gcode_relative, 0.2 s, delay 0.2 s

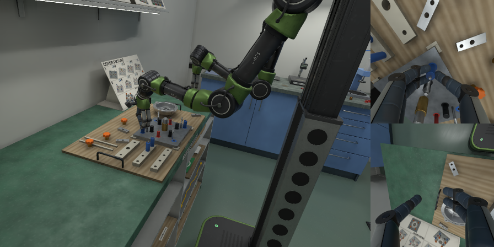R 468 -339 204, 9 -33 -94, -24 91 -34, 42, tips 0 -30 145, 12 29 147, -12 29 147. L 589 71 68, -8 4 -100, 80 -59 -9, 7, tips 0 12 143, 12 -12 146, -12 -12 145. Base. Camera 142 983 560, 23 -88 -41, -94 -31 12

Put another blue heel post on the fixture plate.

T1 G91 G1 X0.0 Y0.0 Z0.0 A0.0 B0.0 C0.0 S41.8
T2 G91 G1 X0.0 Y0.0 Z0.0 A0.0 B0.0 C0.0 S15.7
T2 M100 (thumb) 0.0 1.6 0.1
T2 M100 (index) 0.0 -1.6 0.1
T2 M100 (middle) 0.0 -3.3 0.2
